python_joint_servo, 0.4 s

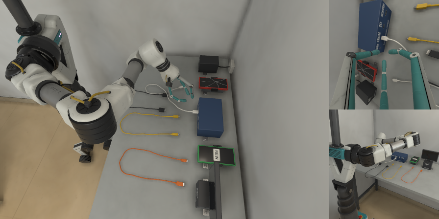R joints 111 41 -112 125 57 -82 -62, 659 -154 95, 53 -17 -83, -71 44 -55, 32, tips 0 -22 199, 19 11 200, -20 11 200. Torso joints 251. Base. Camera 553 -658 781, -1 54 -84, 100 -3 -3
arm.servo_j([1.940, 0.723, -1.951, 2.178, 1.000, -1.431, -1.084])
arm.gripper.move(0.032)
arm.move_thumb(0.000, -0.022, 0.199)
arm.move_index(0.019, 0.011, 0.200)
arm.move_middle(-0.020, 0.011, 0.200)
torso.move(0.251)
base.move(0.000, 0.000, 0.000)

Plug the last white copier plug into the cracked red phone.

arm.servo_j([1.938, 0.575, -1.833, 1.988, 1.342, -1.485, -0.904])
arm.move_index(0.020, 0.011, 0.199)
arm.move_middle(-0.020, 0.012, 0.200)
